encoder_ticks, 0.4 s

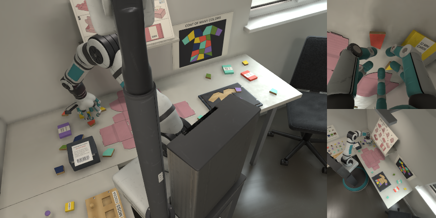R joints -9 36 98 -15 46 69, 628 42 854, 6 -18 -98, 64 -75 18, 40, tips 0 -28 147, 26 -8 147, 16 22 146, -17 22 147, -26 -8 146. Torso joints 619. Base. Camera -299 351 1688, 55 -48 -68, -69 -72 -6
1946,2453,3159,1874,2570,2837,40,0,-28,147,26,-8,147,16,22,146,-17,22,147,-26,-8,146,619,0,0,2048

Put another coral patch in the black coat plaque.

1966,2455,3147,2012,2588,3014,44,0,-30,147,28,-9,147,18,24,146,-18,24,147,-28,-9,146,619,0,0,2048
